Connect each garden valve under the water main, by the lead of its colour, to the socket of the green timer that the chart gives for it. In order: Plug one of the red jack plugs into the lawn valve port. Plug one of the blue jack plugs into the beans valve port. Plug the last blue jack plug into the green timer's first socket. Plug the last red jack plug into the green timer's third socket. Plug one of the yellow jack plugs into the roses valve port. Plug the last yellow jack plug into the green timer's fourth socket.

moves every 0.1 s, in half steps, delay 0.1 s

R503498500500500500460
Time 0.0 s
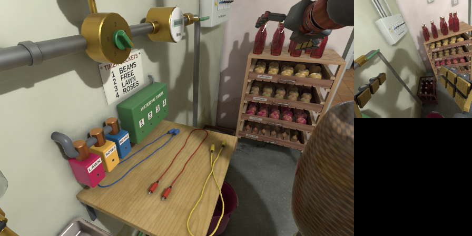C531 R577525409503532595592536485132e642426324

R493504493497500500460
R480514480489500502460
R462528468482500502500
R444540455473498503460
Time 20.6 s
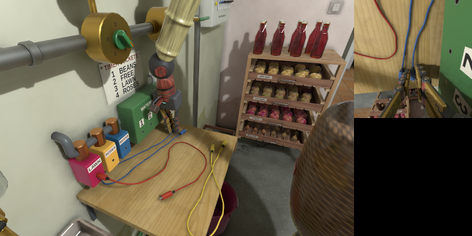C531 R492605409506598521411495545014e538450370

R495456469498474513500
R486462458497460515500
R482464453496452517500
R484468454496454517500
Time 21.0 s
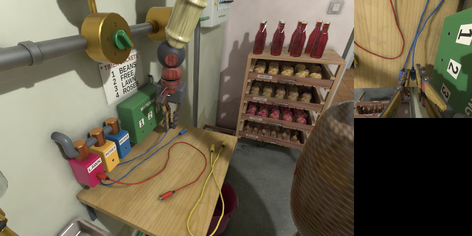C531 R489598399489598518403486517014e545440365

R487474456494458515500
R488478462493462513500
R489482470495470511500
R491486474496476509500
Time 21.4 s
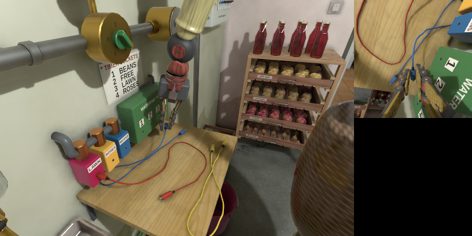C531 R486594392476597510403477493014e549435363

R495488477497478508500
R494488478497478508500
R490486476499476509500
R491490471497472510500
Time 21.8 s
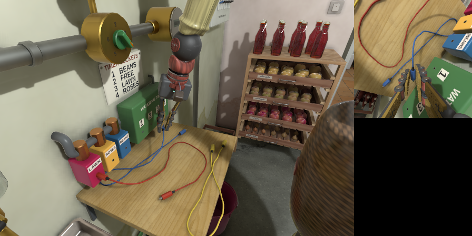C531 R484592386470595505407471477014e551434362

R492490470496470512500
R492490470495470511500
R489492460495462514500
R486498451494452515500
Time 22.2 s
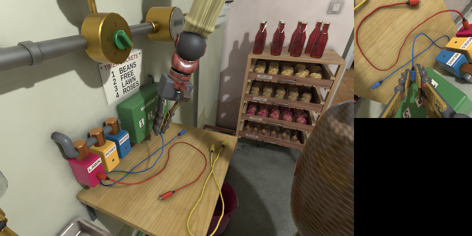C531 R481591378462592492419462455014e556437361

R484502444494448518500
R481504444493448520500
R482506446493448520500
R484506447493448520500
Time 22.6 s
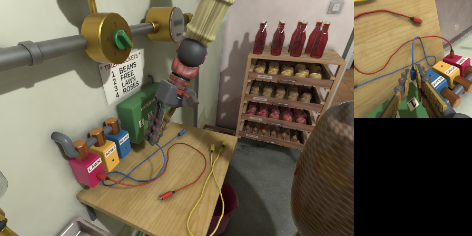C531 R477592368457587475443452433014e558444361

R479508458494456515500
R473508473496466512500
R469506492497480508500
R468504507498492503500
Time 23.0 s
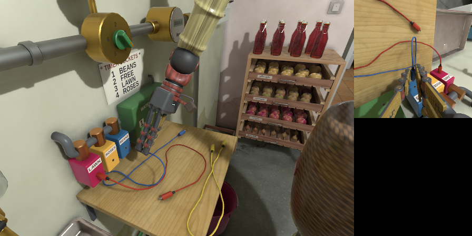C531 R471595361457582461466446423014e553450363

R480498510
R494496505502500501500
hold
hold
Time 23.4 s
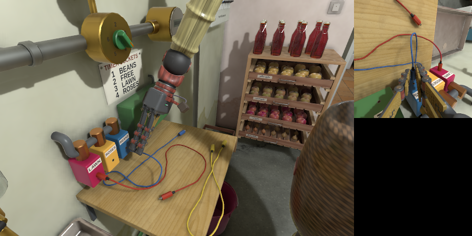C531 R468595363457581461467446423014e552452364

hold
hold
R497498505498500499500
R491498506498502499500
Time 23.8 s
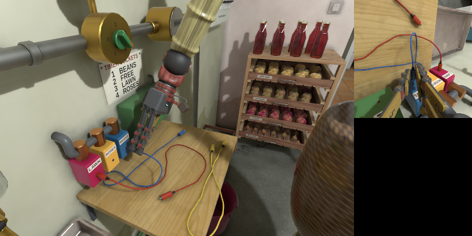C531 R468595363457582461467446423014e551452364

R492496504
R495494504
R498494503
R498496503
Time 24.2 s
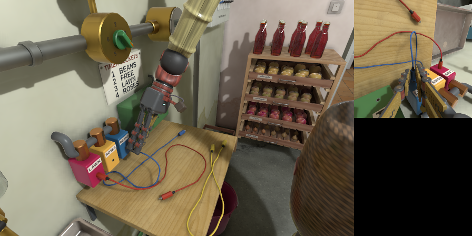C531 R466595364457582461466445423014e550453365

R495496504
R492494504
hold
hold
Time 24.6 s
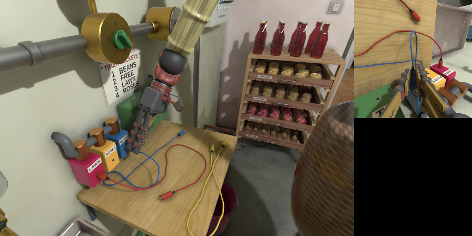C531 R465595364458582460466445424014e549453365

R491492506502502504500
R487492508
R485490511
R482490514501502506500
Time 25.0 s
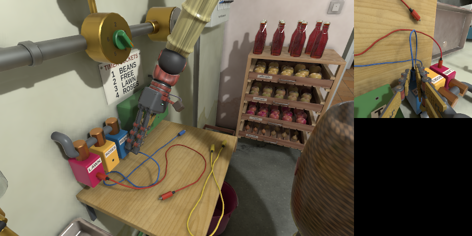C531 R465595364458582460466446423014e549454365

R480488515503504507500
R474486516
R470486518504506508500
R469484519
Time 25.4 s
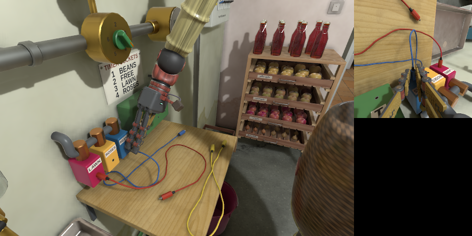C531 R464595364458582460466445424014e548454365

R469484519
hold
hold
hold
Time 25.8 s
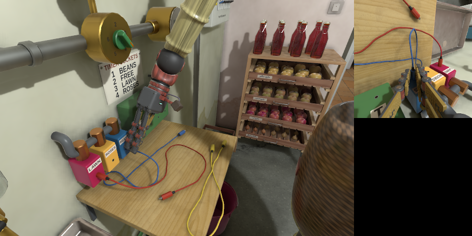C531 R464595365458581460466445424014e548455366

R487490508504502505500
R502494501502502501500
R507496497
R510496497
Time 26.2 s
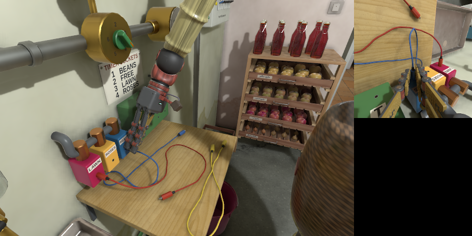C531 R463595365458582461466445424014e549454365

R510496497500500500500
hold
hold
R506496499500500500511
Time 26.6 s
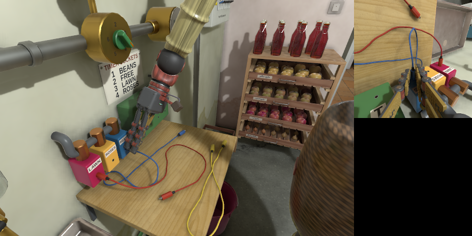C531 R463595365457581461466445424014e549453365

R504496501
R502496501
hold
hold
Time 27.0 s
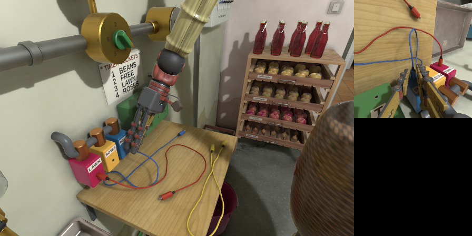C531 R464595365457582461466445424025e549454365

hold
hold
hold
R520482502
R538470502500500500503
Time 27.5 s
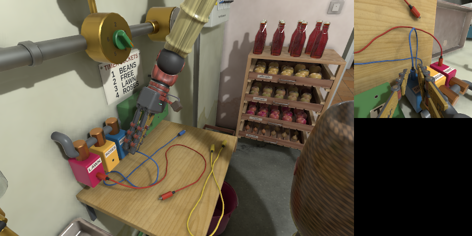C531 R465594365457582461466445424025e550453365

R554468497
R562476493500502500500
R556488508500518493500
R546498525502536487500
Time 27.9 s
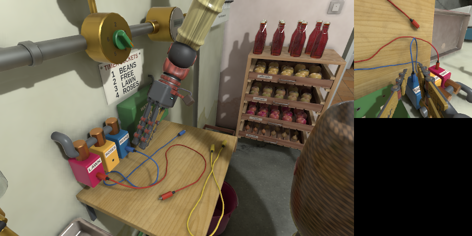C531 R475590364457582462464446424025e558445363

R534504539502546484500
R527508541503548482500
R523508544504550481500e501490491
R523506541506550482500
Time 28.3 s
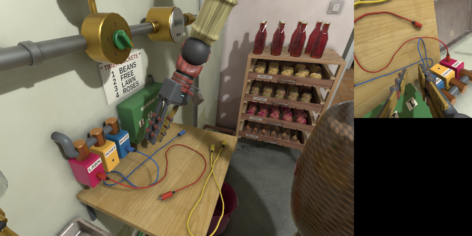C531 R482592374458588481431455444028e561441361

R524506539504552483500
R524506539504550483500
R519506536503544485500
R516506529502538487500
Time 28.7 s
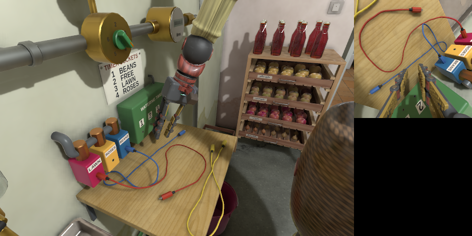C531 R486593381464593496412464469028e558437361

R516506526502534487500
R516504522503528490500
R513502517503522492500
R512502514502520494500
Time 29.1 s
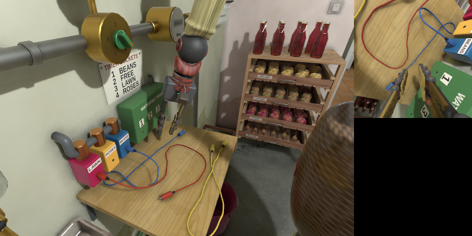C531 R488594386472596505404473490028e551434363

R512502514502520494500
R512502514502520494500
R512502518500524493500
R514502525501530491500
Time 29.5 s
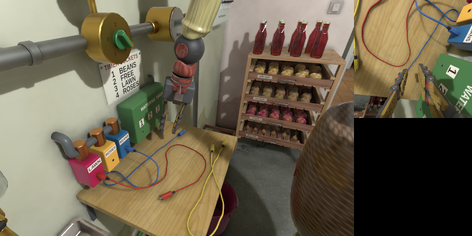C531 R490595389478597510403477504028e549435363

R515502528503532490500
R518502530504536488500
R522504535504544483500
R525506540504550483500
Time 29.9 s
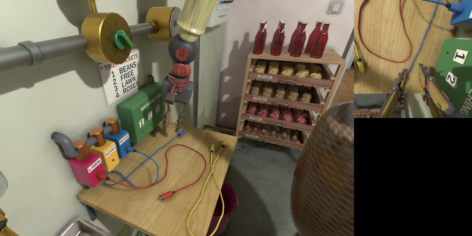C531 R493597395490598516405485528028e547437364

R526506543504552483500
R524514539503546482500
R518524533500538486500
R514534522500524490500
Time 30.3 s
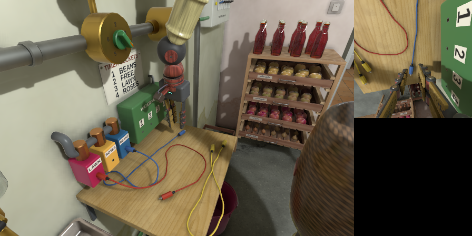C531 R498600404509598519419496559028e542444368

R507534510497510493500
R503524502498502496500
hold
hold
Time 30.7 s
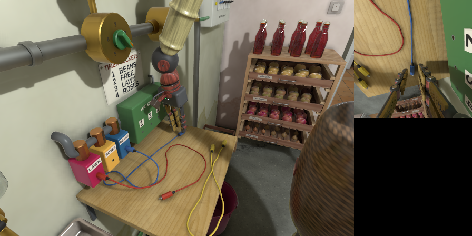C531 R499606406515598516424501565028e539449370

hold
R502500501
R503510500500502500500
R504518498500504500500
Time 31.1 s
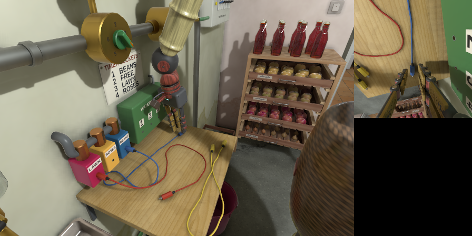C531 R499607406515598517424500565028e538450370

R504520498
R503514500
R503506500
hold
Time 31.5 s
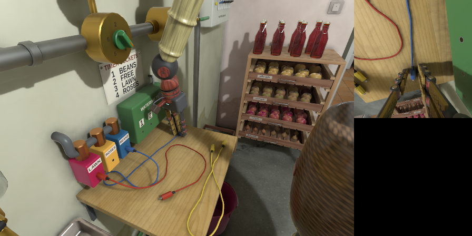C531 R499611406515597517425500567028e537453371

hold
R503500500500500500472
hold
hold
hold
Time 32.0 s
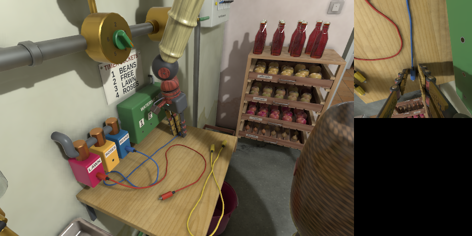C531 R499611406515597517425500567027e537453371

hold
hold
hold
hold
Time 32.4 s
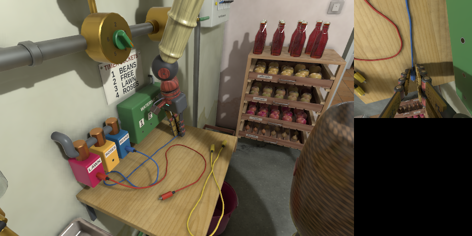C531 R499611405515597517425500567014e537453371

hold
hold
hold
hold
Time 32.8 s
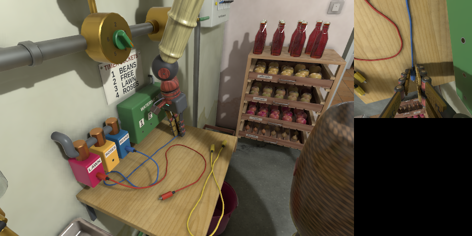C531 R499611405515597517425500566014e537453371

hold
hold
R504476501
R503456500500496500500
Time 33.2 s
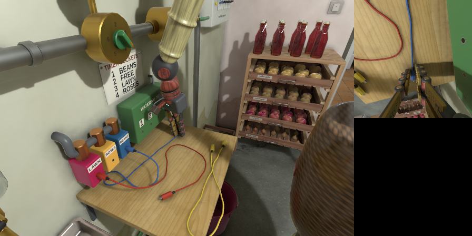C531 R499610405515597517425500567014e537452371

R496448495499486502500
R495456487500472503500
R488462482499460504500
R489466477498452506500
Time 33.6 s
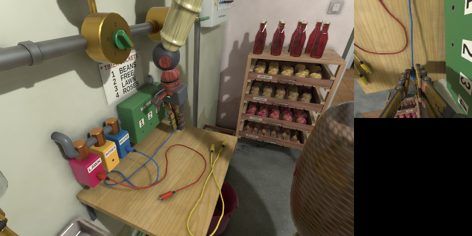C531 R497601403510598519414499551014e542444367

R487468476498448506500
R487468476500446507500
R487470476497444508500
R487474476497444508500
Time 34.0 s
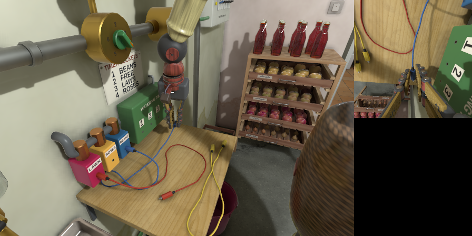C531 R494594397495598518400494508014e547437363

R487478476497446508500
R487482473498446506500
R486486475498446506500
R489492475498446506500
